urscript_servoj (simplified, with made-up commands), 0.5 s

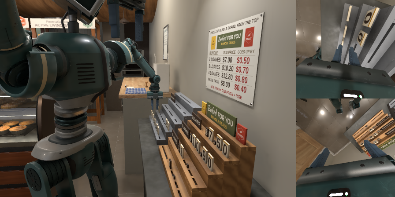R joints 144 29 -97 104 -39 98 -104, 301 -81 1343, 0 0 -100, 0 100 0, 110. L joints 50 119 -109 84 126 -42 -115, 54 689 923, 1 -1 -100, 86 50 0, 22. Torso joints 492. Base. Camera 571 -542 1288, -41 89 -22, 91 42 0
right: servoj([2.5186, 0.5127, -1.6919, 1.8177, -0.6856, 1.7114, -1.8220])
right: rq_move(0)
left: servoj([0.8780, 2.0693, -1.9014, 1.4596, 2.2046, -0.7393, -2.0070])
left: rq_move(204)
set_torso([0.492])
set_base([0.000, 0.000, 0.0000])

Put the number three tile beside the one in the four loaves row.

left: servoj([1.1827, 1.9564, -2.2240, 1.0231, 2.4056, -0.8704, -2.3548])
